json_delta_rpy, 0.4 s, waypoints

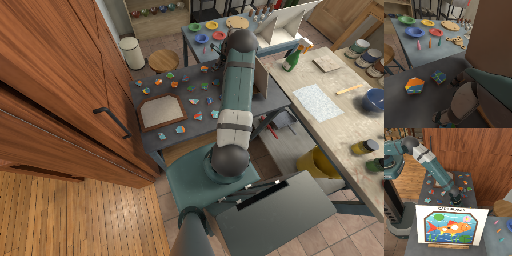R 668 -322 77, 15 38 -91, 40 -87 -30, 44, tips 15 6 124, 15 88 125, 6 43 74. Base. Camera -4 148 817, 40 -17 -90, -40 -92 0

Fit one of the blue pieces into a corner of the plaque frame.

{"arm": {"position": {"x": 64.9, "y": -36.0, "z": -13.9}, "rotation": {"roll": -6.3, "pitch": -21.5, "yaw": -5.2}, "grip": 0.44, "thumb": {"thumb_x": 0.0, "thumb_y": 1.0, "thumb_z": 0.0}, "index": {"index_x": 0.0, "index_y": -2.0, "index_z": 0.0}, "middle": {"middle_x": 0.0, "middle_y": 0.0, "middle_z": 0.1}}}
